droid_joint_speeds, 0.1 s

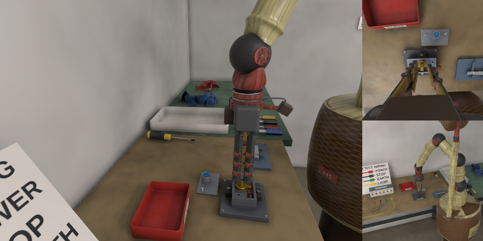R joints -3 8 42 101 -1 29 30, 500 20 88, 0 -1 -100, -46 -89 1, 28. Torso joints 264. Camera 753 448 412, -22 -91 -36, -97 25 -4

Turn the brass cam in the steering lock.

[0.00, 0.06, 0.03, -0.03, -0.01, -0.05, 0.01, 0.85, 0.000]
